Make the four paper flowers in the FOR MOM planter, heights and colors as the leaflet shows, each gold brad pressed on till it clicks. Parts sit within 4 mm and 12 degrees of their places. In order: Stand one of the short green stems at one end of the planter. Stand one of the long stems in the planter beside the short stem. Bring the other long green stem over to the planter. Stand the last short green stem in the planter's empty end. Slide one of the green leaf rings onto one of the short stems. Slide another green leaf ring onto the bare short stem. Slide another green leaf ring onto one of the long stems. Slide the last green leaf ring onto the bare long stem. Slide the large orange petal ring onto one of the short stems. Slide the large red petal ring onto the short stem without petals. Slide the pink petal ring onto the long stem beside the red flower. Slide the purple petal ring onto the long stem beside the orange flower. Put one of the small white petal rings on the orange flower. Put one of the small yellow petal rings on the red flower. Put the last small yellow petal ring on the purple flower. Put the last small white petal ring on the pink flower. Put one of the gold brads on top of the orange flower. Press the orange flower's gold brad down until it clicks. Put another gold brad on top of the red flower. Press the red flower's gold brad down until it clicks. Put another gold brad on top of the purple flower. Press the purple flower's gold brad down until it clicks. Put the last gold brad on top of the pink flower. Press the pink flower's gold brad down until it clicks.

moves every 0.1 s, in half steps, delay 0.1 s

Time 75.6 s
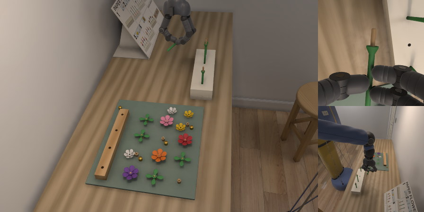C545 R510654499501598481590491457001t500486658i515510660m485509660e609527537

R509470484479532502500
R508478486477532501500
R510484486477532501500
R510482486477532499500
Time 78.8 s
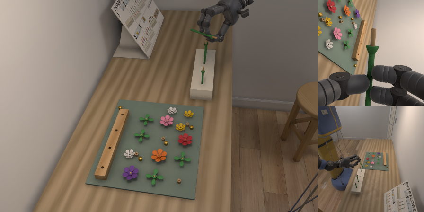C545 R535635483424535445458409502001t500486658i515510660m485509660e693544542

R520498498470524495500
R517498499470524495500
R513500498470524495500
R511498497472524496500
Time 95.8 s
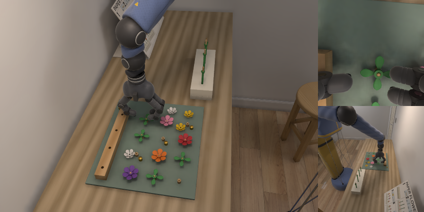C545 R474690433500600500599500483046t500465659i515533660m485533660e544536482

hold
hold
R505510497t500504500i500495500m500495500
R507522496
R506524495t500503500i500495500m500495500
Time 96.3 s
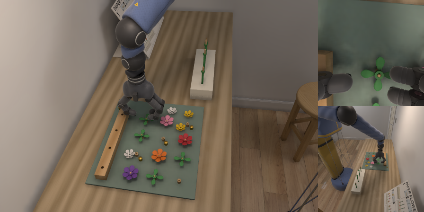C545 R474691433500600500599500483044t500465659i515532660m485532660e544537482

R503520497t500505500i500495500m500495500
Ri500495500m500495500
R501502498t500504500i500495500m500495500
Rt500503500i500495500m500495500
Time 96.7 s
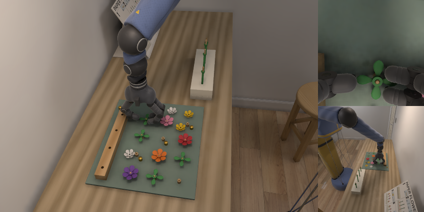C545 R474696433500600500599500483032t500471659i515526660m485526660e543540481

Rt500503500i500495500m500495500
Rt500499500i500500501m500499500
Rt500500499i500499499m500499499
Rt500501499
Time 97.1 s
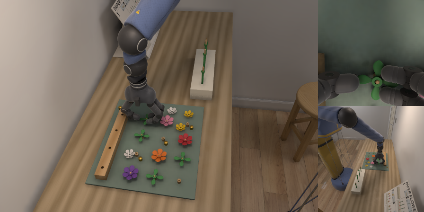C545 R474696433500600500599500483026t500473659i515522660m485522660e543541481

Rt500503499i500497499m500497499
hold
R501496498
R501490498
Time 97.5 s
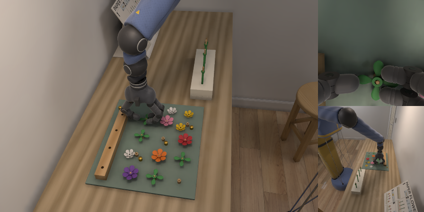C545 R474696433500600500599500483026t500474658i515522660m485522660e543541481

R501484498
R501474498t500502500i500498500m500498500
R503470497
R503478497
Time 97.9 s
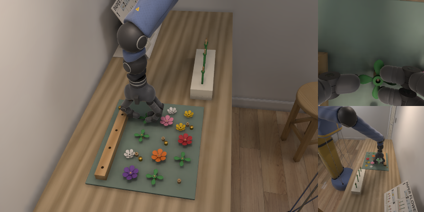C545 R474693433500600500599500483023t500474658i515521660m485520660e544538482

Rt500503499i500497499m500497499
hold
hold
hold
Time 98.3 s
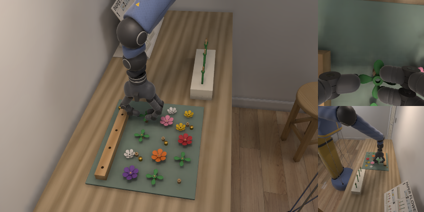C545 R474690433500600500599500483023t500475659i515520660m485520660e544537483

R512486516
R526474539500498500500e523476534
R538462560500494500500e543480559
R549454573500488500500e560486579
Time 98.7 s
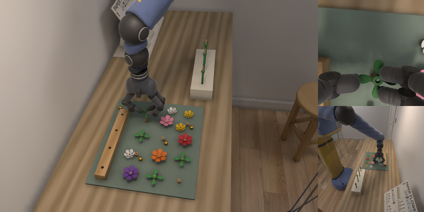C545 R476689436500600500599500483023t500475659i515520660m485520660e547534487

R551450580500482500500
R551450582500480500500
R549446581501478498500e564468565
R552452578501476498500e570486565
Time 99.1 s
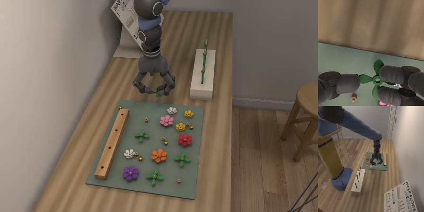C545 R487677455499600500600501496023t500475659i515520660m485520660e561526504

R551454580501474498500
R555456581501474498500
R554454583500474500500e584486561
R557460582501474498500e587496559
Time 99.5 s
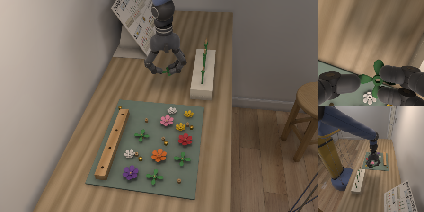C545 R497669471499600500599501513023t500475659i515520660m485520660e577520518

R559464582501474498500
R557466582500474500500e584494546
R562472579500474500500e589510545
R568478581502476499500
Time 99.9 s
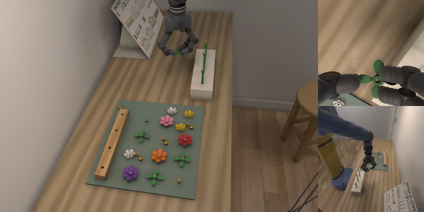C545 R510660491499600500594501533023t500475659i515520660m485520660e598517531

R570488580502478499500
R574498572500480500500e590516533
R580506568500484500500e600530534
R580514560500488500500e592528528
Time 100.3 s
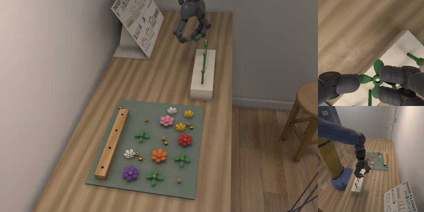C545 R527657511499600500586501551023t500475659i515520660m485520660e619518539

R567516541e570534517
R551516526502498499500e553538512
R531510514
R515502507
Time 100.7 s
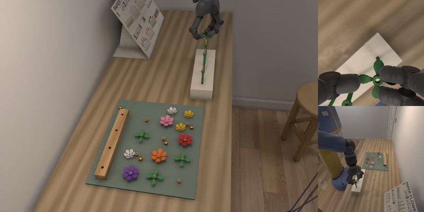C545 R541661521499600500583501556023t500475659i515520660m485520660e636525544

R506502500
hold
hold
hold
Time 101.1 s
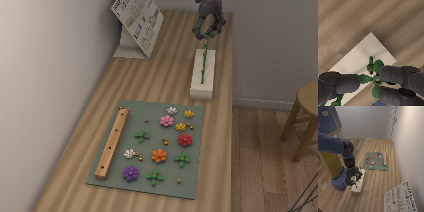C545 R544662523499600501583500556023t500475659i515520660m485520660e638526545

R497496497
R493498496
R491500495
R493500496
R495502494
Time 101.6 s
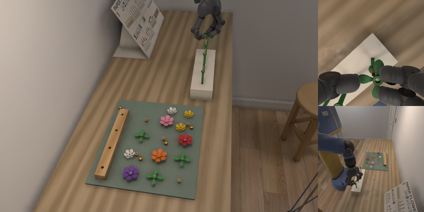C545 R543663523499600501583500556023t500475659i515520660m485520660e636526544

R497504495
R499504498
R501506498
R503506497
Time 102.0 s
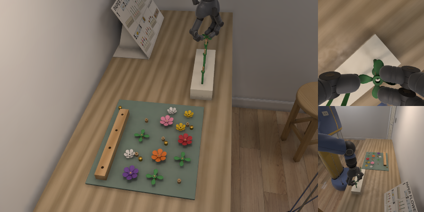C545 R542664522499600501583500556023t500475659i515520660m485520660e635527544

R503506497
R501508496
R501508496
R501506498
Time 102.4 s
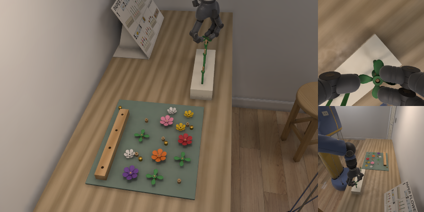C545 R542666522499600501583500556023t500475659i515520660m485520660e634528544

R501506498
R501506496
R501506496
R501506498
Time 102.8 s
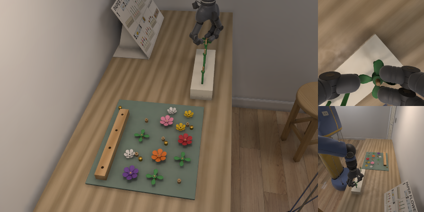C545 R542669522499600501583500556023t500475659i515520660m485520660e634529544

R501506498
R501502496498500499500
hold
R502496499502500501500
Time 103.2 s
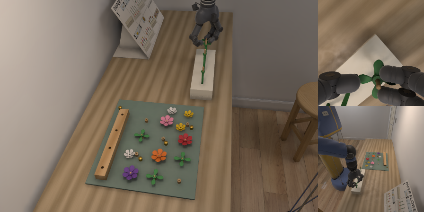C545 R542670523499600500583500556023t500475659i515520660m485520660e633530544

R502496499502500501500
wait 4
R501498496i500498499m500498499
Rt500498500i500504500m500504500
R501496496t500493501i500511500m500511500
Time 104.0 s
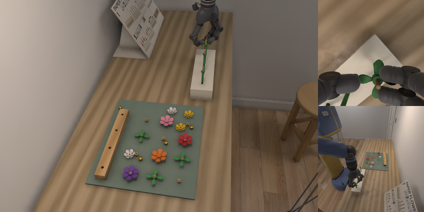C545 R542670523499600501583500556023t500475659i515520660m485520660e633530544

Rt500490500i500513500m500513500
Ri500512500m500512500
Ri500506500m500506500
R497488495i500502500m500502500
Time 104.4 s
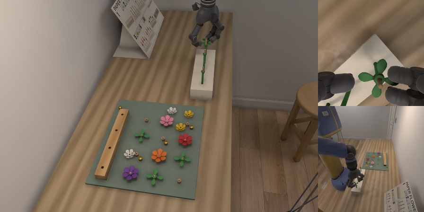C545 R542670523499600501583500556040t500467659i515530660m485530660e633530544

R488470490
R469460478500504500500
R439466461500508500500
R417480448500512500500
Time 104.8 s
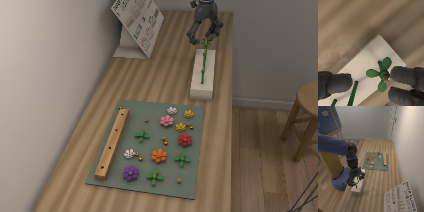C545 R538665520499600501583501555047t500465659i515534660m485534660e631528543

R411494442501514498500e404506473
R419502436500516500500e409506470
R436504428500516500500
R451508420500516500500
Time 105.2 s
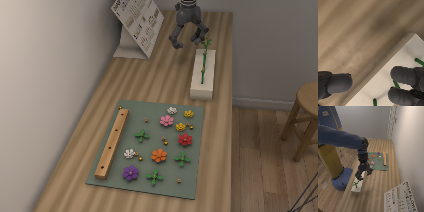C545 R520664508500600500589500546047t500465659i515534660m485534660e612528537

R456512410500518500500
R456514403499522502500
R455516405501522502500e428522462
R454516405500522500500
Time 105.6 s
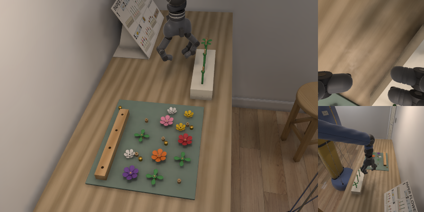C545 R510666492500600500594500535047t500465659i515534660m485534660e596533530

R452516404500522500500
R454516403500522500500
R456516403500522500500
R455514405499522502500
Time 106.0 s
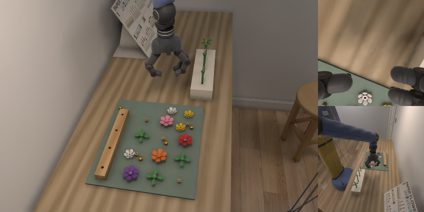C545 R498671468500600500599499516047t500465659i515534660m485534660e579538520

R456516403499520502500e434528442
R454516405500520500500
R454516405500520500500
R455516405501518502500
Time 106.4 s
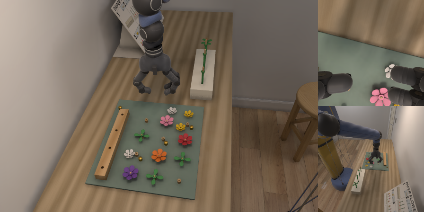C545 R487676447501600500600499499047t500465659i515534660m485534660e564544506

R456516403501516502500
R455518405499514502500
R459528408500512500500e446534421
R465534423500508500500e455530428
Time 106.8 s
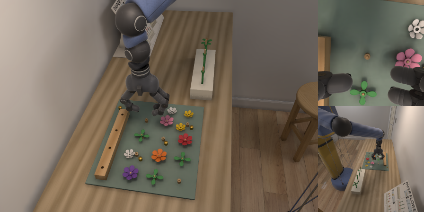C545 R477680426500600500599500486047t500465659i515534660m485534660e552552491

R475536444
R488532469
R496520486
R499510496
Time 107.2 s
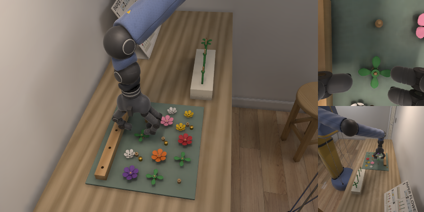C545 R471688414501600500598499482047t500465659i515534660m485534660e544557478

hold
hold
hold
hold
R502510499t500502500i500497500m500496500
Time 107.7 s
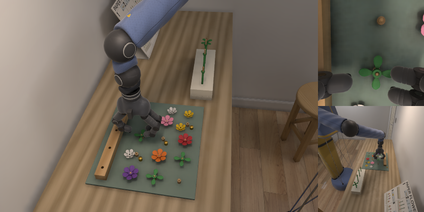C545 R471690413500600500598500482047t500465659i515534660m485534660e544559478

R502522501t500504500i500495500m500495500
R502524499i500495500m500495500
R501518498t500506500i500495500m500495500
R499510498t500505500i500495500m500495500
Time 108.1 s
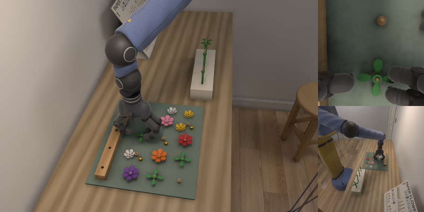C545 R471694413501600500598499482039t500468659i515530660m485530660e544561477

Rt500504500i500495500m500495500
Rt500503500i500495500m500495500
R502498499i500495500m500495500
Rt500503500i500495500m500495500
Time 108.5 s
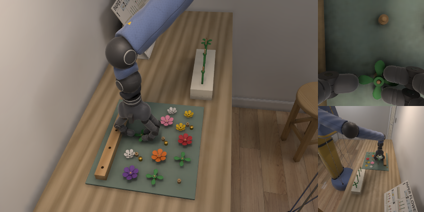C545 R471696413500600500598500482029t500473659i515524660m485524660e544562476

Rt500499499i500500499m500499499
Rt500500499i500500499
Rm500500499
Rt500503499i500498500m500498499
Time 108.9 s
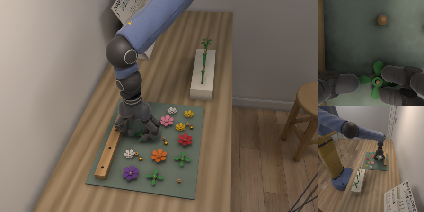C545 R471696413500600500598500482026t500473658i515523659m485521660e544562476

R501496496m500497500
R501490498t500502500
R501482498i500498500
R501474498t500502500i500498500
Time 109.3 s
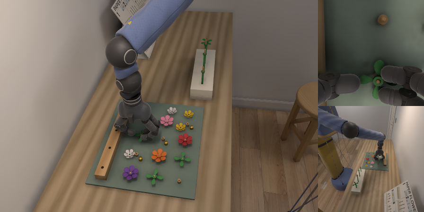C545 R471695413500600500598500482024t500475658i515521659m485520660e544562476

R501470496m500498499
R501478496t500503499
R502492499i500497499m500497499
hold
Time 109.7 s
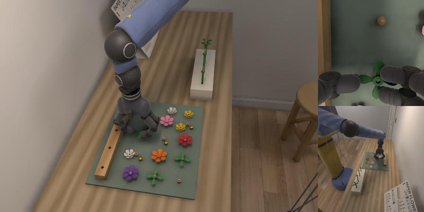C545 R471690413500600500598500482023t500475658i515521660m485520660e544559478

hold
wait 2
R501498496
hold
R503498497
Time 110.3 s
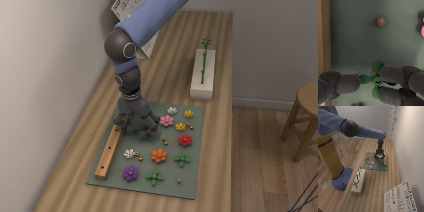C545 R471690413500600500598500482023t500475659i515521660m485520660e544559478

hold
hold
hold
R516488511
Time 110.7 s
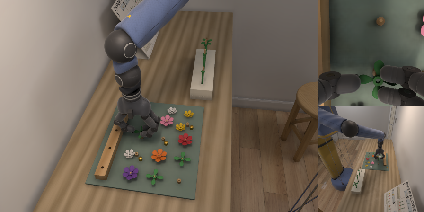C545 R471690413500600500598500482023t500475659i515521660m485520660e544559478

R536476527500496500500
R553468545500490500500
R567464556500482500500
R573462562500476500500e552462576
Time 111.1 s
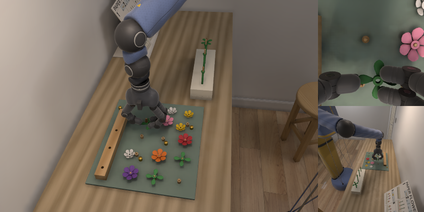C545 R480686421500600500599500488023t500475659i515520660m485520660e549556487

R573462562500472500500e553458572
R571462561501468498500
R573464562499466498500
R571464561499464498500
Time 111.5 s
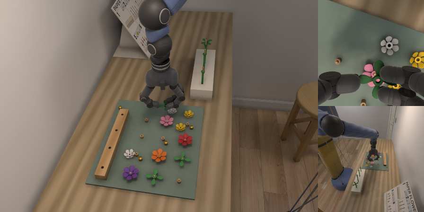C545 R494678434499600500600501507023t500475659i515520660m485520660e562547504

R571464561501464498500
R571462563501466498500
R573462564499466498500e574462558
R573464562499468498500e578464555
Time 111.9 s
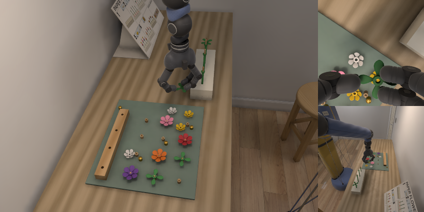C545 R512670450499600500593501537023t500475659i515520660m485520660e578539518

R573464562501472498500e581468551
R571464561501478498500
R568468558501484498500
R557478546
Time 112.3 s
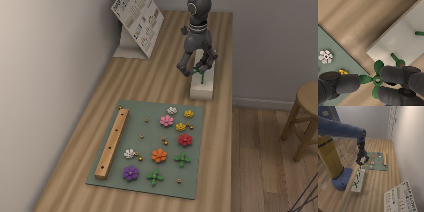C545 R528662464499600500584501555023t500475659i515520660m485520660e596531530

R541492531501498498500
R522504517
R509508505
R502504499
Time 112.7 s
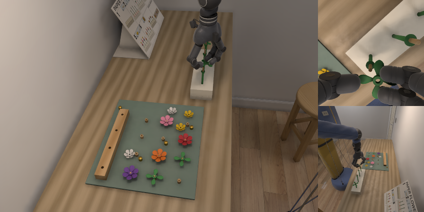C545 R536662471500600500582500557023t500475659i515520660m485520660e608530536

hold
hold
hold
R497498497
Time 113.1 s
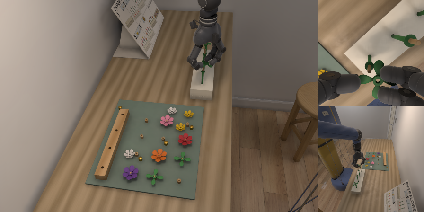C545 R536662471500600500582500557023t500475659i515520660m485520660e608530536

R491498495e492498498
R491498495e494498498
R491498495e496502501
R493500496e496502499
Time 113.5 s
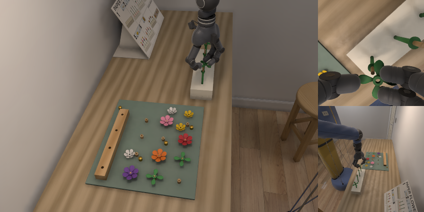C545 R534662471500600500582500557023t500475659i515520660m485520660e606530535

R492500498
R494502498
R497504497
R499506496
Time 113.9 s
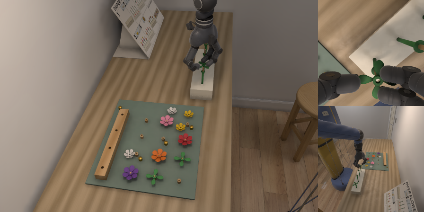C545 R533663471500600500582500557023t500475659i515520660m485520660e604530534

R501506496
R503506497
R503508497
R501508496
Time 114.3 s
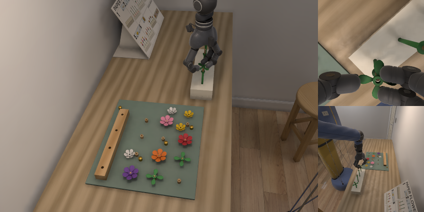C545 R532665471500600500582500557023t500475659i515520660m485520660e604531534

R501506498
R501506498
R501508496499500502500
R501508496
